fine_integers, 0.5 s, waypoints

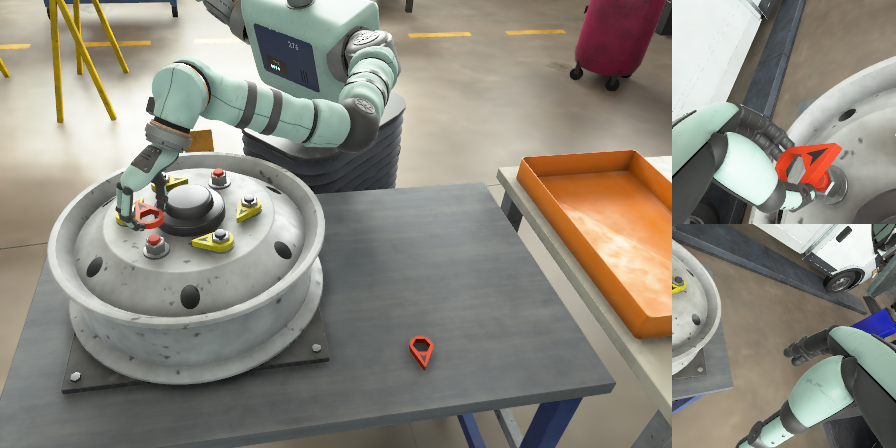R 455 -105 469, 0 0 -100, 100 0 0, 81, tips 13 -10 103, 18 89 104, 3 90 105. L 706 259 249, 0 -1 -100, -100 -10 0, 34, tips 13 -14 104, 18 -62 105, 3 -59 105. Base. Camera 1041 890 783, -61 -48 -63, -64 76 4
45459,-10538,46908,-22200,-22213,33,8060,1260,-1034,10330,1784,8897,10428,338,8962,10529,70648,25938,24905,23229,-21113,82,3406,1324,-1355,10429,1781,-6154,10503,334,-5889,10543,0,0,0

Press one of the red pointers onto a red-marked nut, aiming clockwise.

45478,-10551,46895,-22200,-22211,41,8060,1258,-1031,10331,1785,8896,10429,337,8961,10529,70748,26000,21994,23138,-21229,64,1801,1322,-2898,10231,1715,-5226,10401,400,-5285,10436,-1,0,-3
